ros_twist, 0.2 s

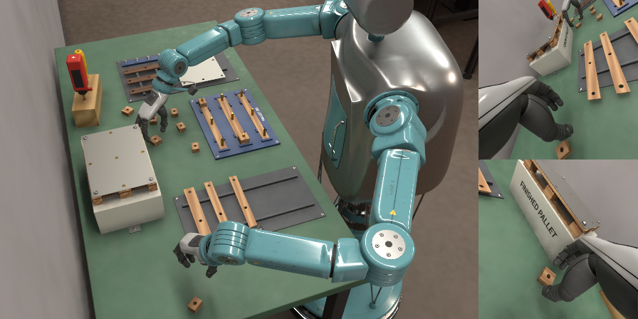R 655 -99 34, 1 1 -100, 75 66 2, 46, tips 15 15 125, 22 75 126, 3 77 126. L 509 399 66, 0 -1 -100, -78 63 -1, 40, tips 15 -19 124, 21 -74 125, 4 -75 125. Base. Camera 446 1015 1016, -3 -71 -70, -100 4 0

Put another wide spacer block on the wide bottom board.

right_twist: {linear: {x: 0.000, y: 0.000, z: 0.000}, angular: {x: 0.00, y: 0.00, z: 0.00}}
right_gripper: {position: 0.048}
right_thumb: {thumb_x: 0.000, thumb_y: 0.000, thumb_z: 0.000}
right_index: {index_x: 0.000, index_y: 0.000, index_z: 0.000}
right_middle: {middle_x: 0.005, middle_y: 0.000, middle_z: -0.001}
left_twist: {linear: {x: 0.035, y: 0.172, z: -0.044}, angular: {x: 0.04, y: 0.01, z: 0.18}}
left_gripper: {position: 0.040}
left_thumb: {thumb_x: 0.000, thumb_y: 0.000, thumb_z: 0.000}
left_index: {index_x: 0.000, index_y: 0.000, index_z: 0.000}
left_middle: {middle_x: 0.000, middle_y: 0.000, middle_z: 0.000}
cmd_vel: {linear: {x: 0.000, y: 0.000}, angular: {z: 0.00}}
